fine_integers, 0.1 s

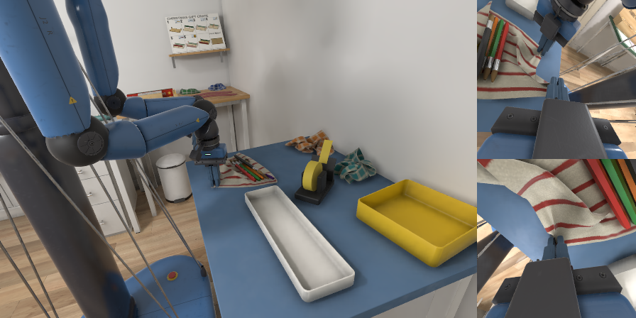R 329 -13 14, 1 -1 -100, 93 -36 1, 6. L 296 134 86, -16 -85 -50, -94 -3 34, 2. Base. Camera 275 -688 397, 18 89 -42, 97 -24 -10
32860,-1314,1379,25821,17732,20,613,29640,13445,8582,16789,-13382,5853,181,0,0,0

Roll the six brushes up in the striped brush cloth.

32820,-1353,1449,25822,17721,-4,646,29647,13453,8579,16778,-13388,5856,29,-1,4,0
